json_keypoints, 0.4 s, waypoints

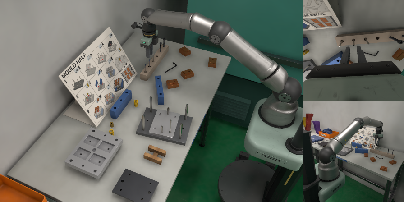R 729 -67 988, 0 0 -100, 0 -100 0, 20. Base. Camera 158 1128 1991, 30 -63 -72, -91 -42 0
{"arm": {"points": [729.1, -66.7, 1107.8, 728.8, -47.1, 987.8, 728.7, -87.1, 987.9]}, "base": [0.0, 0.0, 0.000]}

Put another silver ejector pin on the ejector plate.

{"arm": {"points": [730.5, -67.2, 1051.6, 730.8, -48.0, 931.5, 730.7, -88.0, 931.7]}, "base": [0.0, 0.1, 0.000]}
